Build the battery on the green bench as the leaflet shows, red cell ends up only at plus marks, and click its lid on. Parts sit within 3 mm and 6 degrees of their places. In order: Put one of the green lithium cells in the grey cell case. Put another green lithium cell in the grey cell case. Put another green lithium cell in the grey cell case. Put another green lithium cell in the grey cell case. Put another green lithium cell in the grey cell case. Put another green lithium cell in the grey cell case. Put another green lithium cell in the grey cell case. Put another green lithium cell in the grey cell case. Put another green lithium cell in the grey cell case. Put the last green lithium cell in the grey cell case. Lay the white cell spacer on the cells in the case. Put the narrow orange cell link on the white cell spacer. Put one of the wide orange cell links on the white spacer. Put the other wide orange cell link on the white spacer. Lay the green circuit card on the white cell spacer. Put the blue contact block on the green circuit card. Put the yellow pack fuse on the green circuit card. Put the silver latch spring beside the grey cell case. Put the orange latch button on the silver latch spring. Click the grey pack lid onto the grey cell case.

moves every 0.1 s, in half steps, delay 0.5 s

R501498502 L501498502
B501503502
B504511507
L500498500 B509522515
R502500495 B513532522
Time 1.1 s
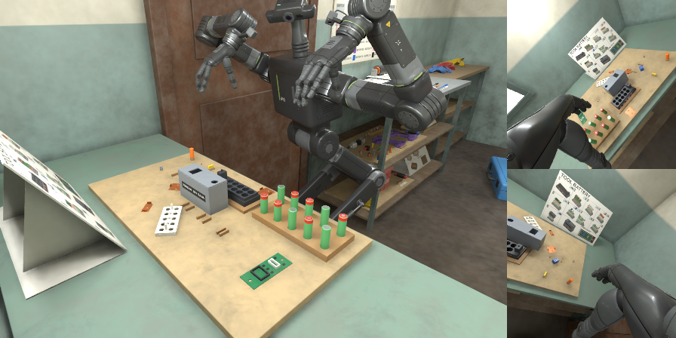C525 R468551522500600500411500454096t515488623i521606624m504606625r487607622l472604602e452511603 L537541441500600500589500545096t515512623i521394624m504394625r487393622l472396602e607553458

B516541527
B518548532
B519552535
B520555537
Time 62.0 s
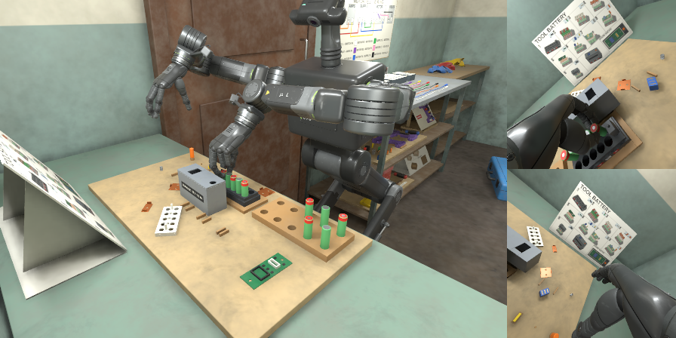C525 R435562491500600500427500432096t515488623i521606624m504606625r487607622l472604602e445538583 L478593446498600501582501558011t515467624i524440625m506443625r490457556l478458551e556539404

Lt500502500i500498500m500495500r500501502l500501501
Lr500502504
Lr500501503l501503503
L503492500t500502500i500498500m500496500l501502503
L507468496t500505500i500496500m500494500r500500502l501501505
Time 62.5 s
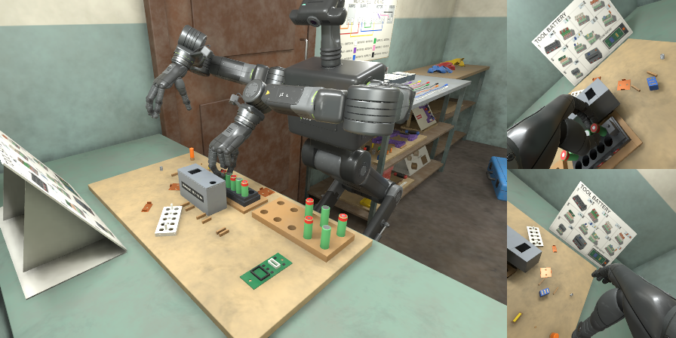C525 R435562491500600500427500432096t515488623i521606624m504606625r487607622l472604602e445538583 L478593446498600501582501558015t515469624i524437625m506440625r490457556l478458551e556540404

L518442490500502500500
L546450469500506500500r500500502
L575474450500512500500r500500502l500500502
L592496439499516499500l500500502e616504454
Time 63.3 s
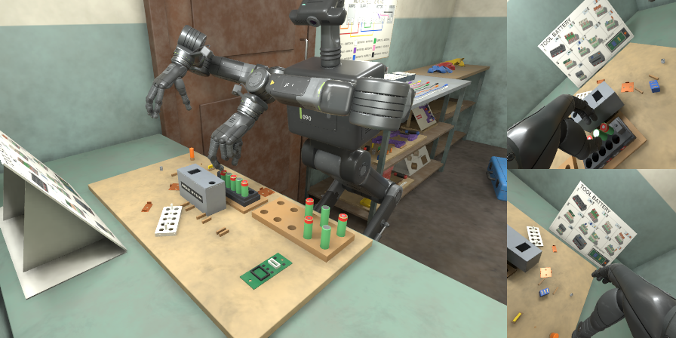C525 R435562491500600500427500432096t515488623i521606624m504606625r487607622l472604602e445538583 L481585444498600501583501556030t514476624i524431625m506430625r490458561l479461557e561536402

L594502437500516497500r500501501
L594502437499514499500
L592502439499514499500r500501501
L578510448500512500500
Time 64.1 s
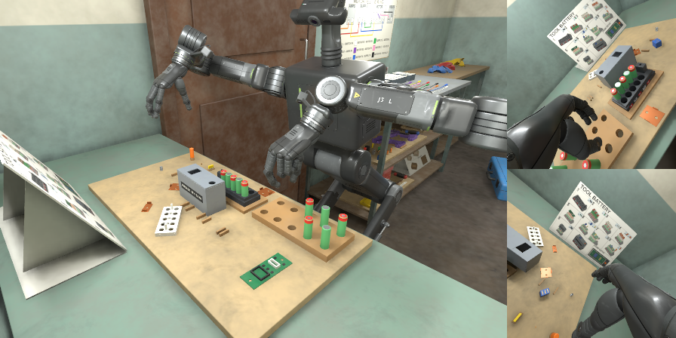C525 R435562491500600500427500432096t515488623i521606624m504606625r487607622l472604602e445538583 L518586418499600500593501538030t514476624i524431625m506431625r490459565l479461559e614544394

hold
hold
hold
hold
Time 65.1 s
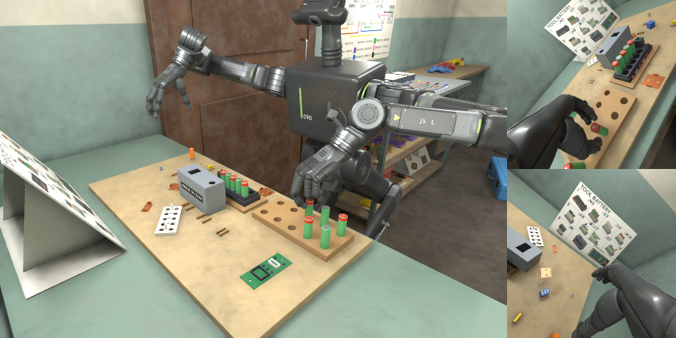C525 R435562491500600500427500432096t515488623i521606624m504606625r487607622l472604602e445538583 L531594410500600500595500531030t514476624i524431625m506431625r490460566l479461559e632550400

hold
Li500505500m500504500
Lt500496500i500505500m500504500
Lt500496500i500505500m500504500
Li500505500m500504500
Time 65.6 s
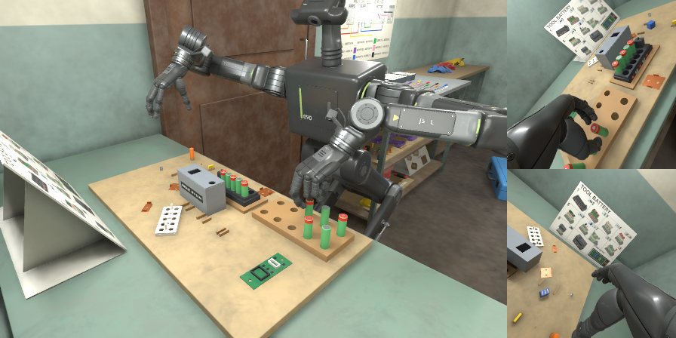C525 R435562491500600500427500432096t515488623i521606624m504606625r487607622l472604602e445538583 L531594410500600500595500531030t514476624i524431625m506431625r490460566l479461559e631550400

Lt500496500i499505500m500504500
Lt500501500i499501500m500504500
Lm500504500
Li500500499m500504500
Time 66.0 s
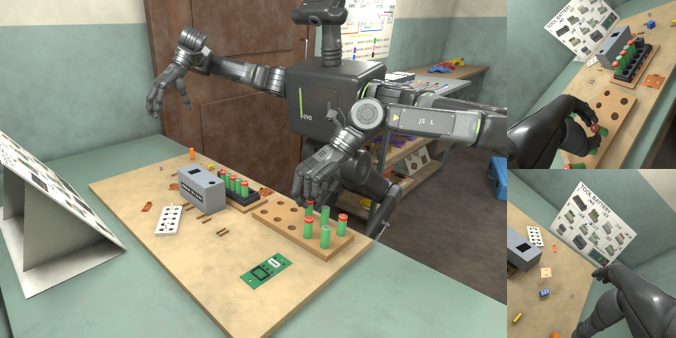C525 R435562491500600500427500432096t515488623i521606624m504606625r487607622l472604602e445538583 L531594410500600500595500531017t515469624i524439625m506437625r490460566l479461559e631550400

Lm500505501
Lt500494499i500503499m500500499
Lt500491498i499504499m500500499r500500497l500499498
Lt500492498l501500497
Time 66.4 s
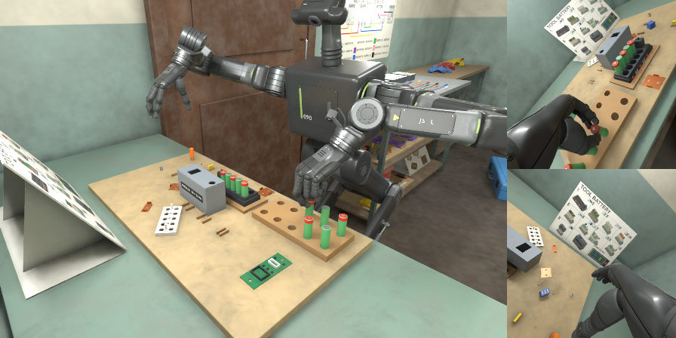C525 R435562491500600500427500432096t515488623i521606624m504606625r487607622l472604602e445538583 L531594410500600500595500531014t515469625i524440626m506441625r490460566l479461559e631550400

Lm500502499l501500497
Lt501493498i499505498m500503498r500500497l501500498
L500480503m500504498l500500498e499490499
L499450504r500500497l500500498e493476499
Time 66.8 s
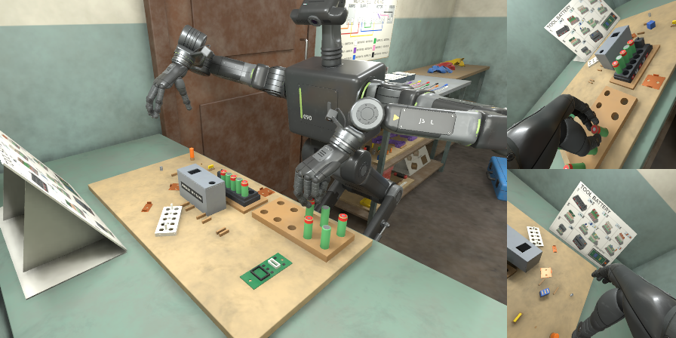C525 R435562491500600500427500432096t515488623i521606624m504606625r487607622l472604602e445538583 L531594410500600500595500531012t515469624i524441625m506443625r490460565l479461559e631550400

L482432516i499505499r499500497l500500498e469474489
L454436536e432464479
L429452554m499502499r500499498l500499498
L416458561
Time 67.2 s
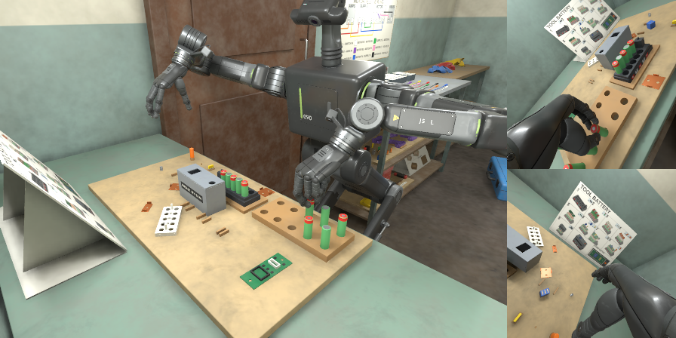C525 R435562491500600500427500432096t515488623i521606624m504606625r487607622l472604602e445538583 L531594410500600501595500531011t515468624i524441625m506443625r491460562l479461556e631550400

L415466563
L416468564r499499499l500499499
L419468564e385460504
L422470561e390460513
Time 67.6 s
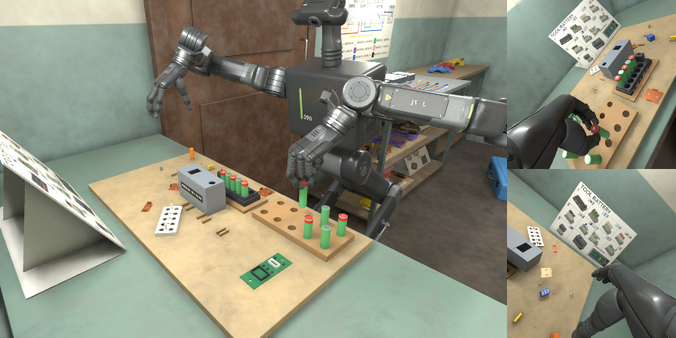C525 R435562491500600500427500432096t515488623i521606624m504606625r487607622l472604602e445538583 L523581416500600500595500531011t515468624i523441625m506443625r490460559l479460553e620543396

L437490548r500499499e415476513
L464524529
L487550510t501492498i499506498r500499499
L500558503t501493498
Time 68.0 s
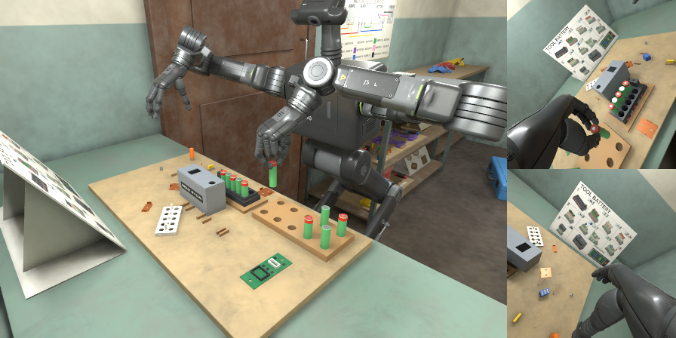C525 R435562491500600500427500432096t515488623i521606624m504606625r487607622l472604602e445538583 L505575428500600500595500531011t515468624i523441626m506443625r490458557l478459552e596536394

L503546500
hold
L501504501
hold
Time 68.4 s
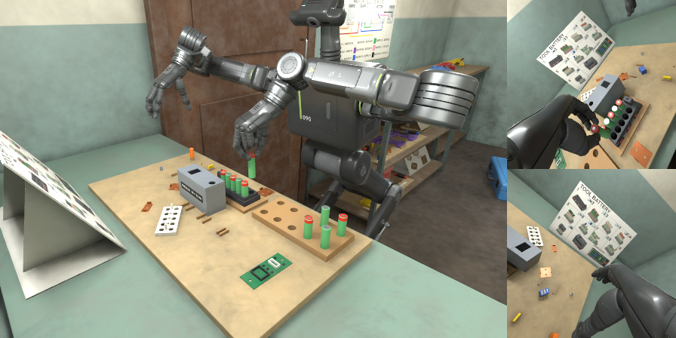C525 R435563491500600500427500432096t515488623i521606624m504606625r487607622l472604602e445538583 L496577435501600500595499532011t515468624i523441626m506443624r490458557l478459552e584533396

hold
L503498500
hold
L504498499
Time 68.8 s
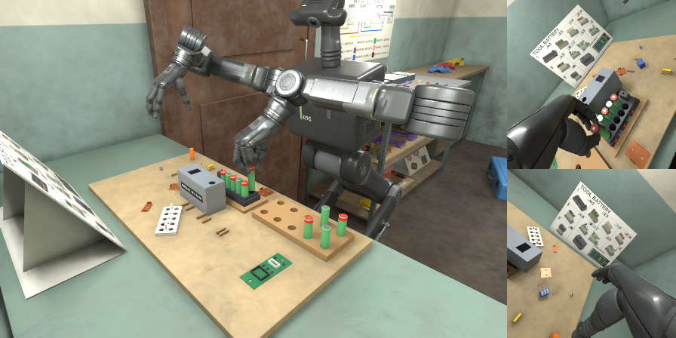C525 R435562491500600500427500432096t515488623i521606624m504606625r487607622l472604602e445538583 L496585435500600500595500531011t515468624i524441625m506443624r490457556l478459551e583538395

hold
hold
L503498500
hold
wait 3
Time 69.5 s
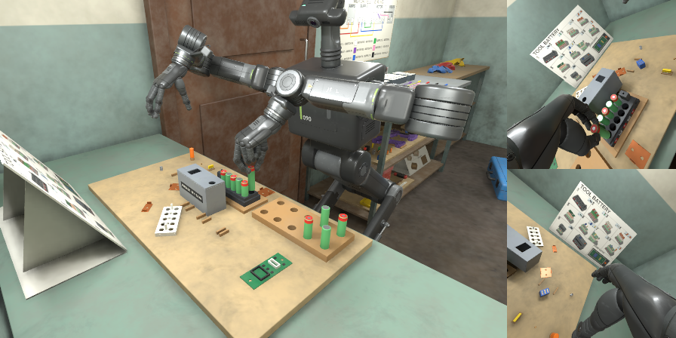C525 R435562491500600500427500432096t515488623i521606624m504606625r487607622l472604602e445538583 L496585435500600500595500531011t515468624i524441625m506443624r490457556l478459551e583538395

hold
L501500499501500501500
L501502496504500504500
L503504494506500506500
L503506497
L503508500
L501508501
L501508501
L503508500
L503510500
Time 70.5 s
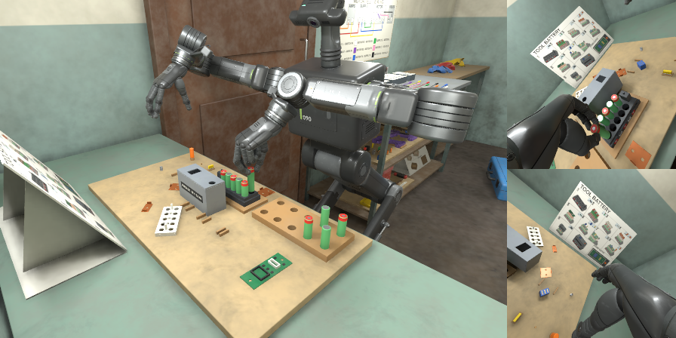C525 R435562491500600500427500432096t515488623i521606624m504606625r487607622l472604602e445538583 L496586434498600503595501531011t515468624i524441625m506443624r490457556l478459551e586540394

L503510500
L503508500
hold
hold
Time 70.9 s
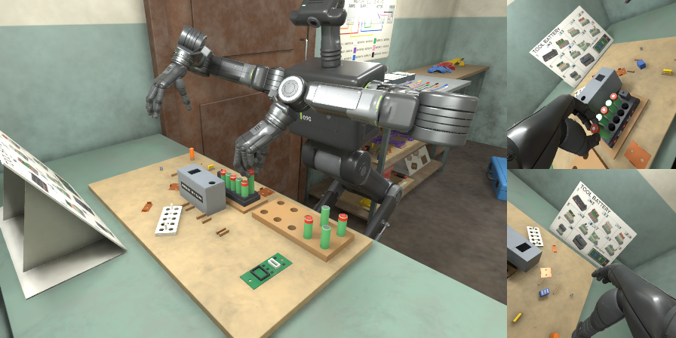C525 R435562491500600500427500432096t515488623i521606624m504606625r487607622l472604602e445538583 L496588434497600503595502531011t515468624i524441625m506443624r490457556l478459551e585541394

hold
Lt500497499i500503499m500501500
Lt501500500i500501500m500501500
Lt500501500i500499500m500499500
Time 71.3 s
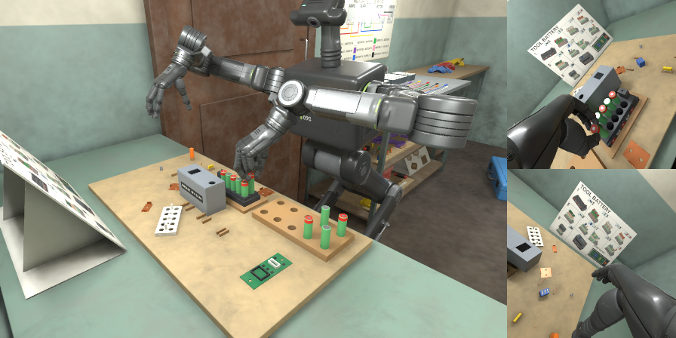C525 R435562491500600500427500432096t515488623i521606624m504606625r487607622l472604602e445538583 L496590434497600503595502531011t515468624i524441625m506443624r490457556l478459551e585542394

Lt500501500i500498500m500498500
Lt500502500i500497500m500497500
Lt500503500i500497500m500497500
Lt500502500i500496500m500495500r500502502l500501502
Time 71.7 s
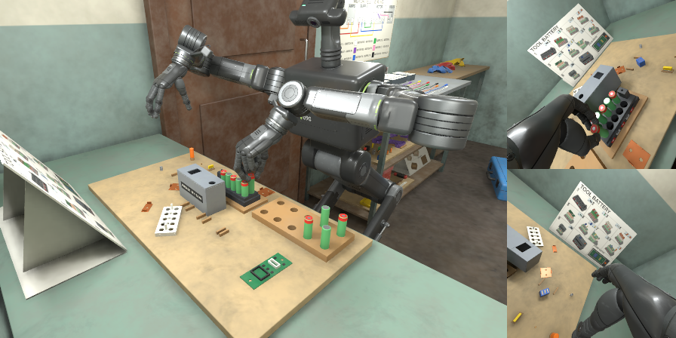C525 R435562491500600500427500432096t515488623i521606624m504606625r487607622l472604602e445538583 L496590434497600503595502531012t514469624i524441625m506443625r490457556l478459551e585542394

Lt501500500m500495500r500501504l500501503
hold
Lt500499500r500501506l501501505
L507486496t500504500i500496500m501495501
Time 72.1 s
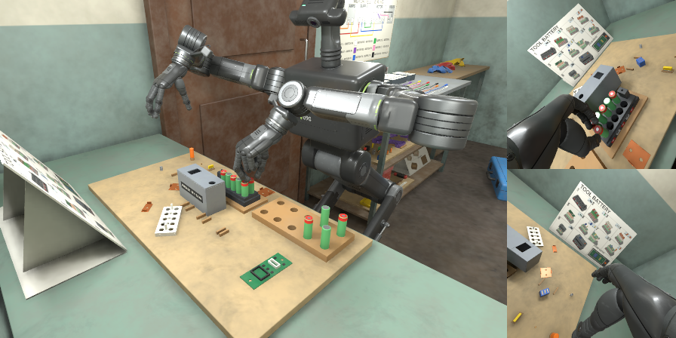C525 R435562491500600500427500432096t515488623i521606624m504606625r487607622l472604602e445538583 L496590434497600503595502531017t514471624i524438626m506440625r490457556l478459551e585542394

L520464488500498500500r500501505l501501504e524478501
L542460471500492500500i500496500r500500502
L566476452499488499500m500498500r500500502
L584496439499486499500l500500501
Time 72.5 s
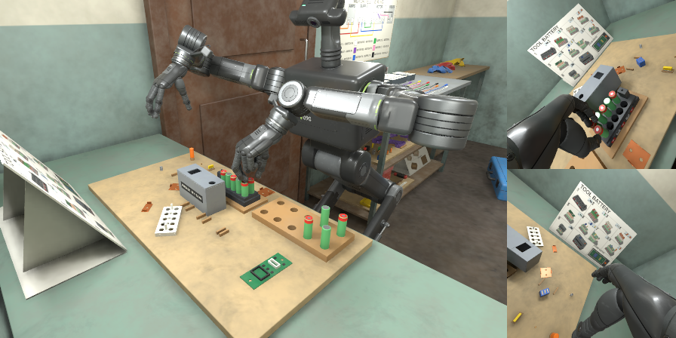C525 R435562491500600500427500432096t515488623i521606624m504606625r487607622l472604602e445538583 L496590434497600503595501531021t515471624i524435626m506436625r490459561l478460555e585542394

L588502435499486499500
L588504435499486499500
L588504435497484497500e608516518
L586504436497484497500e604516525
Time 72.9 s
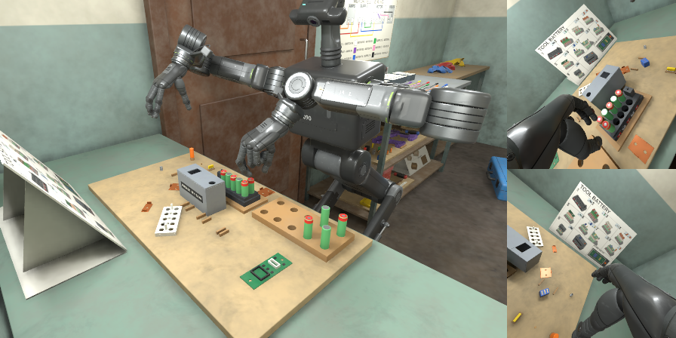C525 R435562491500600500427500432096t515488623i521606624m504606625r487607622l472604602e445538583 L501584430497600503594501535029t515475624i524431626m507431626r490460565l479461559e590539394

L586504436497486497500e600518532
L578508442499486496500
L564516453499488499500
L543528469499492499500
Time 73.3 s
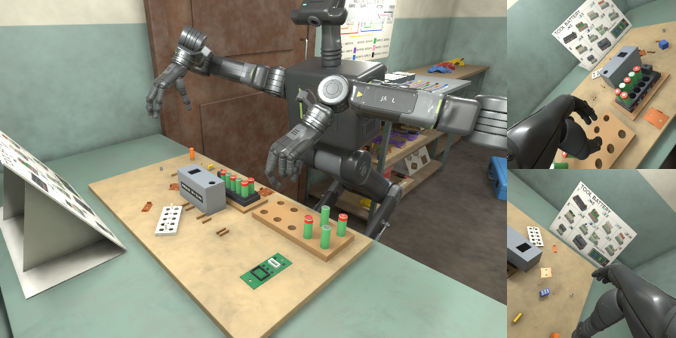C525 R435562491500600500427500432096t515488623i521606624m504606625r487607622l472604602e445538583 L519585417498600502590501544030t515475624i524430626m506430625r490460566l479461560e611543394

L521540487
L506536497
L501520501
hold
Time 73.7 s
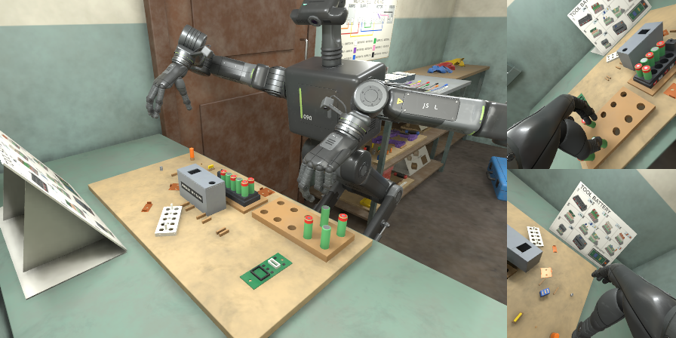C525 R435562491500600500427500432096t515488623i521606624m504606625r487607622l472604602e445538583 L535587405499600500585500553030t515475624i524430626m506430625r490460566l479461560e632547400

hold
hold
hold
hold
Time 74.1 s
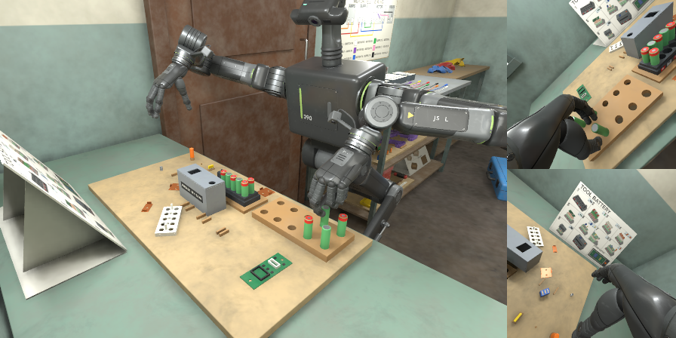C525 R435562491500600500427500432096t515488623i521606624m504606625r487607622l472604602e445538583 L539594402500600500584500555030t515475624i524430626m506430625r490460566l479461560e638550403

L499496501
L497496503
hold
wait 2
Lt500496500i500506500m500505500
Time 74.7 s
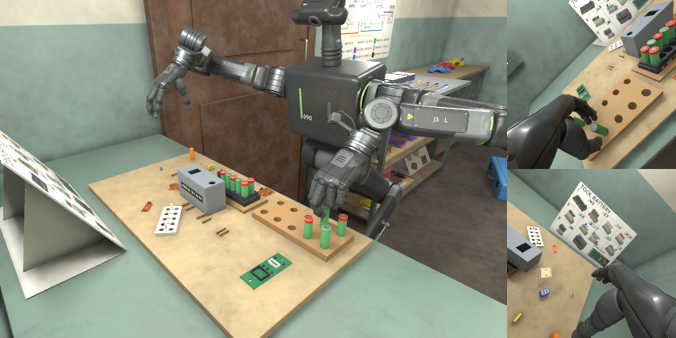C525 R435562491500600500427500432096t515488623i521606624m504606625r487607622l472604602e445538583 L539594402500600500584500555030t515475624i524430626m506430625r490460566l479461560e638550403

hold
Lt500496500i500506500m500505500
Lt500496500i500506500m500506500
Li500506500m500505500
Lt500497501i500506500m500506500
Lt500496500i500506499m500506499
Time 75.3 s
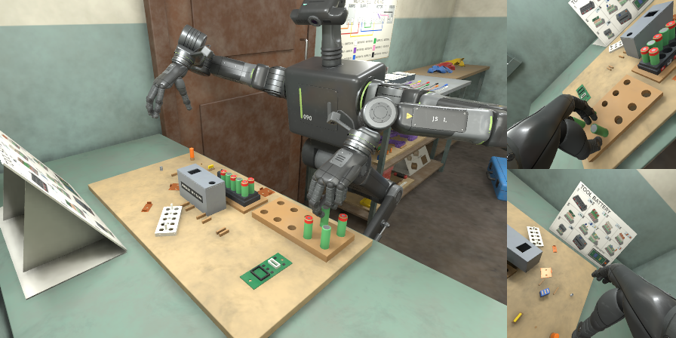C525 R435562491500600500427500432096t515488623i521606624m504606625r487607622l472604602e445538583 L538594402500600500584500555026t515474624i524433626m506433626r490460566l479461560e637550403

Lt500501500i500501500m500506500
Lm500503500
Lt501493498i499504499m500501499r500500499
Lt501486497i499506498m500502498r500500497l501500498
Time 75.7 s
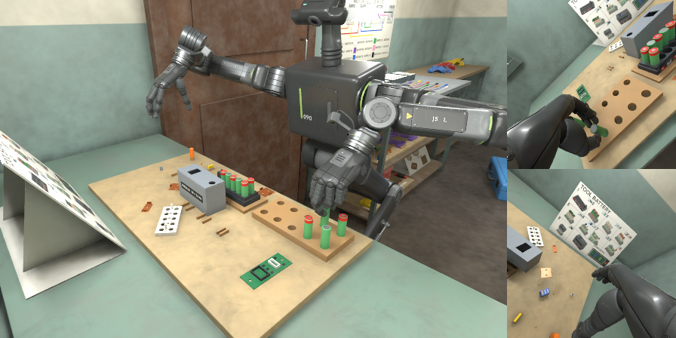C525 R435562491500600500427500432096t515488623i521606624m504606625r487607622l472604602e445538583 L538594402500600500584500555015t515470624i524440626m506440626r490460566l479461560e637550403

Lt501487497
Lt501490497r500500497l501500497
Lt501491498i498506498m499504498r500500497l501500497
L500480503i498507498r500500497
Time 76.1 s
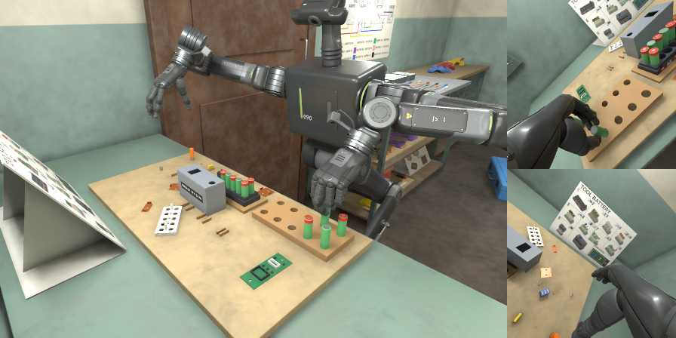C525 R435562491500600500427500432096t515488623i521606624m504606625r487607622l472604602e445538583 L538594402500600500584500555013t515471625i524442626m506444626r490460566l479461560e637550403

L497448506r500500497l500500498
L478432520t501490497r500500497l500500498
L447440543l500500498
L423458562t502489497r500499497l500499498e396456461
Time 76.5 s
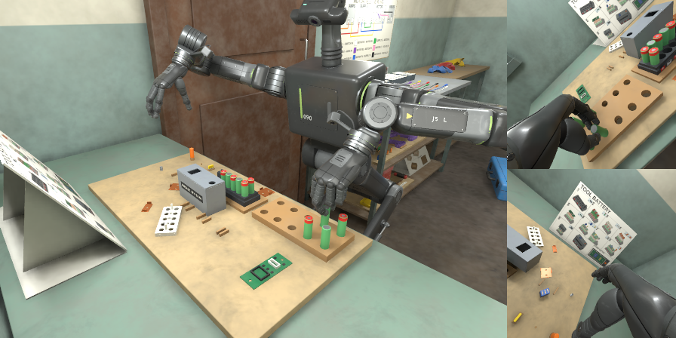C525 R435562491500600500427500432096t515488623i521606624m504606625r487607622l472604602e445538583 L538594402500600500584500555011t515468624i525442626m507443625r490460563l479461557e637550403

L414468572l500499498e381452466
L412472574m500504498e374452476
L412472574i498508497r500499499l500499499e370458486
L414474572t502489497e371456498
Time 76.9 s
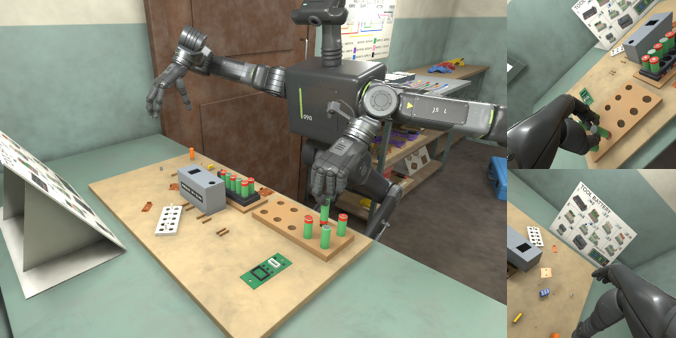C525 R435562491500600500427500432096t515488623i521606624m504606625r487607622l472604602e445538583 L536585404499600500584501555011t514468625i524442626m506443625r490460559l479461554e631547400

L414474572r500499499l500499499
L414474572t502488497r499499499l500499499
L416474570
L432492556r499498499
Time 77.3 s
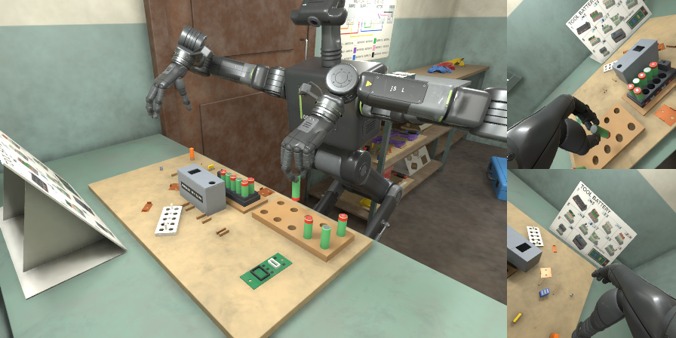C525 R435562491500600500427500432096t515488623i521606624m504606625r487607622l472604602e445538583 L520579416500600500584500555010t514468624i524442626m506443625r490459557l479460552e612539395

L460526536m500504498
L485552516e472518503
L497560506
L503544500
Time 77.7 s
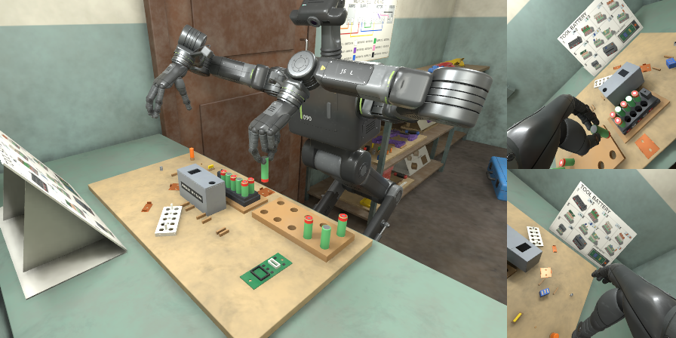C525 R435562491500600500427500432096t515488623i521606624m504606625r487607622l472604602e445538583 L502575431500600500584500555010t514468624i524442626m506443625r490458556l478459551e586531396

L503524500
hold
hold
hold
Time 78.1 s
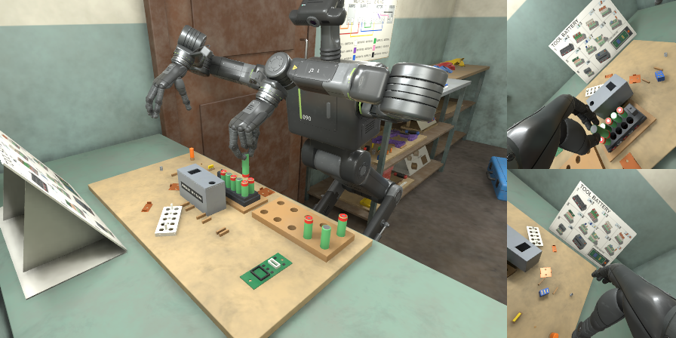C525 R435562491500600500427500432096t515488623i521606624m504606625r487607622l472604602e445538583 L492578439500600499584500555010t514468625i524442626m506443625r489457555l478458551e572531399

hold
hold
L504498499
hold
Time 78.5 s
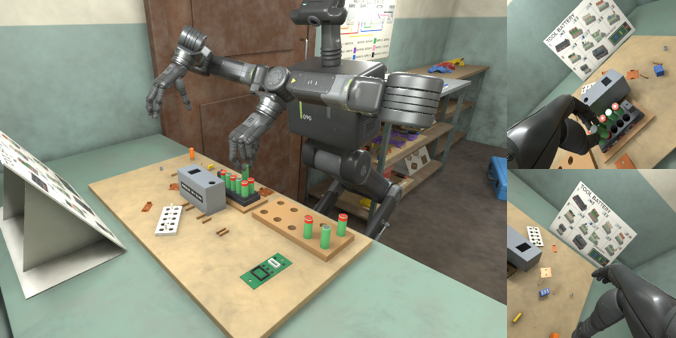C525 R435563491500600500427500432096t515488623i521606624m504606625r487607622l472604602e445538583 L492585439500600500584500555010t514468625i524442626m506443625r489457555l478458551e571534399

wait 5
L503498497503500500500
L503500494506500500500
L503502494506500500500
L503506497
L503508500
L501508501
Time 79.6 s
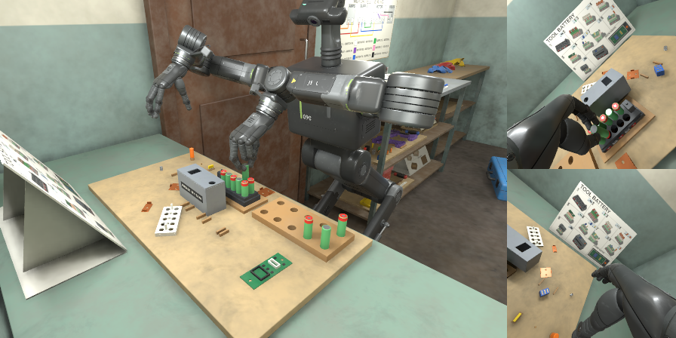C525 R435562491500600500427500432096t515488623i521606624m504606625r487607622l472604602e445538583 L492585439500600500584500555010t514468625i524442626m506443625r489457555l478458551e572534399

L501508501
L503508500
L503510500
L503510500
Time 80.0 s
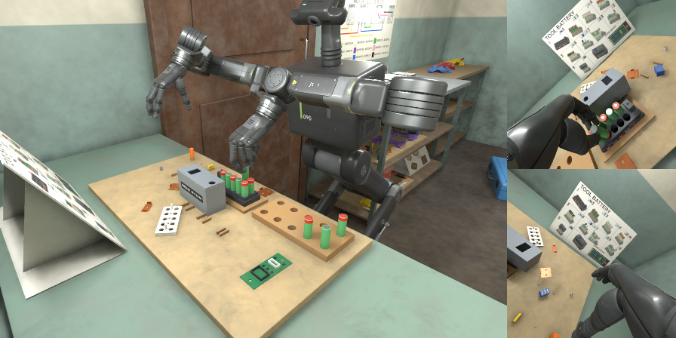C525 R435562491500600500427500432096t515488623i521606624m504606625r487607622l472604602e445538583 L492586438500600503584498555010t514468625i524442626m506443625r489457555l478458551e573536398

L503508500
L503502500
hold
hold
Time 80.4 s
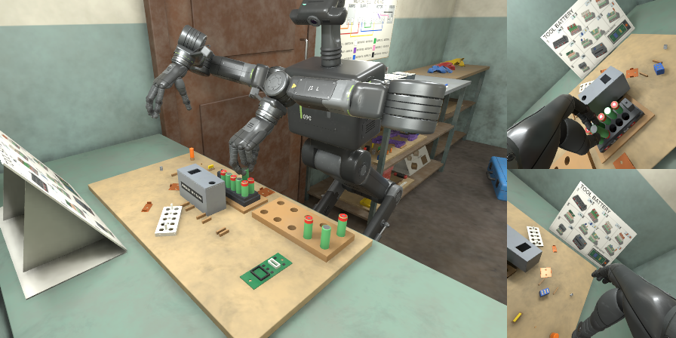C525 R435562491500600500427500432096t515488623i521606624m504606625r487607622l472604602e445538583 L492588438500600503584499555010t514468625i524442626m506443625r489457555l478458551e573536398

Lt501494498i499505498m500502499
Lt500499500i500501500m500501500
Lt500501500i500499500m500499500
Lt500501500i500498500m500498500
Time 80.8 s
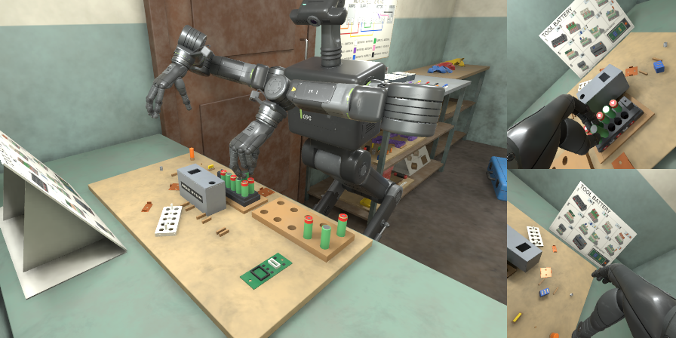C525 R435562491500600500427500432096t515488623i521606624m504606625r487607622l472604602e445538583 L492590438500600503584498555010t514468625i524442626m506443625r489457555l478458551e573537398

Lt500502500i500498500m500497500
Lt500503500i500497500m500497500
Li500494500m500495500r500502504l500501503
Lt501501499m500495500
Li500497499r500502507l501502506
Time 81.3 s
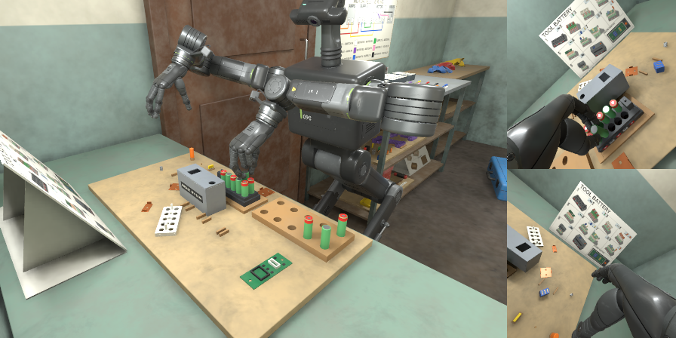C525 R435562491500600500427500432096t515488623i521606624m504606625r487607622l472604602e445538583 L492590438500600503584498555014t514470625i524441626m506442625r489457555l478458551e573537398

Lt501499499r500500504l501500504
L508486494500496500500t500504500i500496499m500495500r500500504
L518464481500492500500i500496500l500500502
L535460458499482501500r500500502e544478492
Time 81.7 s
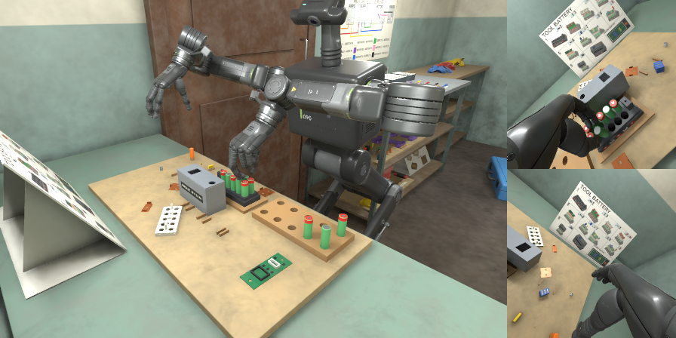C525 R435562491500600500427500432096t515488623i521606624m504606625r487607622l472604602e445538583 L492589438500600503584499555021t514473625i524435626m506437625r490458558l478459553e572537398

L554478432499472501500r500500502e566488486
L569496414500464500500l501500501
L573502407499460499500r500501501
L575504405499458499500
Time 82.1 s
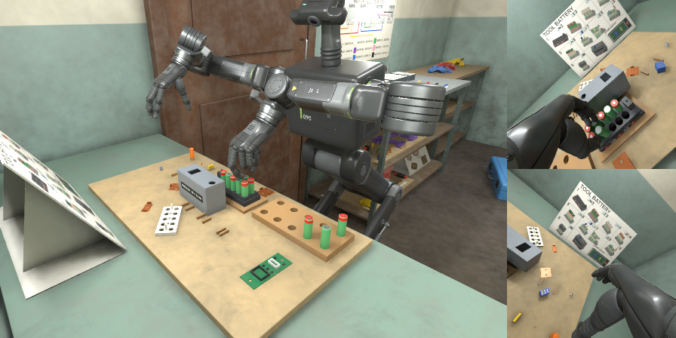C525 R435563491500600500427500432096t515488623i521606624m504606625r487607622l472604602e445538583 L493588438500600503583498556026t515474624i524433625m506433625r490459563l478460557e573537398

L572504408499460499500r500501501l500501501e579514493
L573504407499460499500e576512499
L572504408497460500500e572508503
L568508415497462497500
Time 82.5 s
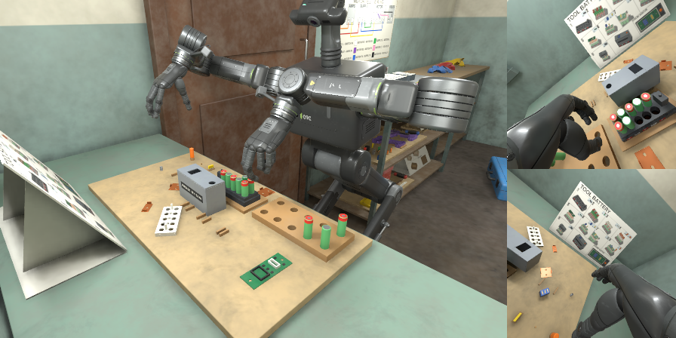C525 R435562491500600500427500432096t515488623i521606624m504606625r487607622l472604602e445538583 L505584421499600502567499574030t515476624i524431625m506431625r490459565l479460559e589536394

L555514431499470499500
L537526453499480499500
L519542477499490499500
L506540494
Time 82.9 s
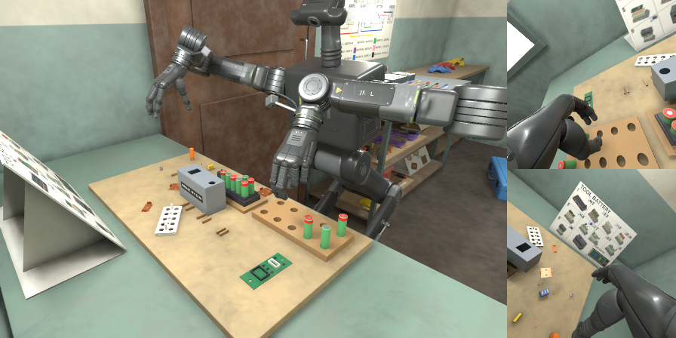C525 R435562491500600500427500432096t515488623i521606624m504606625r487607622l472604602e445538583 L518585405499600501547499588030t515476624i524431625m506431625r490460566l478461559e601538394

L501520501
hold
L501498501
L501498501
